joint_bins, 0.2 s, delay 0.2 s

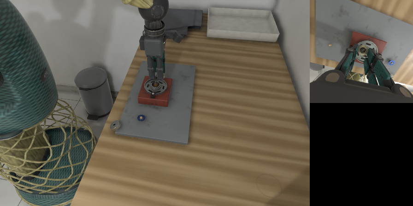R joints 159 -6 16 111 -2 -46 27, 653 -50 109, 3 -1 -100, -14 -99 1, 27. Torso joints 468. Camera 678 -658 601, -4 68 -74, 100 3 -3

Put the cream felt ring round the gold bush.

129 128 128 129 128 128 128 50 128
